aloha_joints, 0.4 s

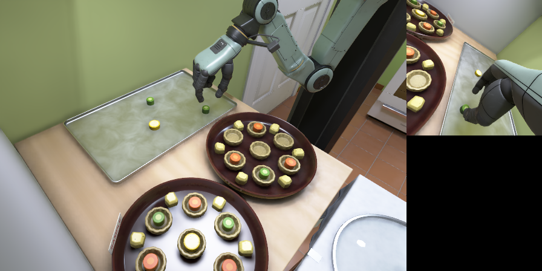R joints 30 6 131 6 -99 -9, 502 -201 80, 2 -3 -100, 95 -32 3, 24, tips 19 26 149, 20 85 150, 8 52 89, -13 48 79. Torso joints 549. Base. Camera 969 167 511, -54 -44 -71, -68 73 7
[0.528, 0.107, 2.284, 0.109, -1.722, -0.162, 0.21, 0.019, 0.026, 0.149, 0.020, 0.085, 0.150, 0.008, 0.052, 0.089, -0.013, 0.048, 0.079, 0.549, 0.000, 0.000, 0.000]

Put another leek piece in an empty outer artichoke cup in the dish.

[0.614, 0.106, 2.245, 0.231, -1.701, -0.262, 0.17, 0.019, 0.027, 0.149, 0.020, 0.084, 0.150, 0.008, 0.052, 0.090, -0.013, 0.048, 0.080, 0.549, 0.000, 0.000, 0.000]
